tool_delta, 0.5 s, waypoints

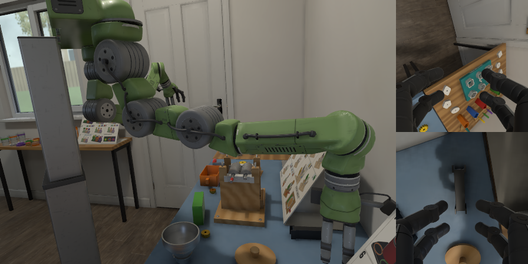R 263 377 451, -1 100 1, -50 1 -86, 38, tips 18 -27 147, 18 27 147, -18 27 147, -18 -27 147. L -128 145 1468, 32 81 50, 45 -59 67, 51, tips 19 34 146, 18 -33 147, -18 -34 146, -18 34 146. Base. Camera 466, -2 21 98, 100 8 0

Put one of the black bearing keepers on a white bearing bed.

R500498512499502499501i500500500m500500500r500500500 L501500501500500500501t500500500i500500500m500500500r500501500 B500500500
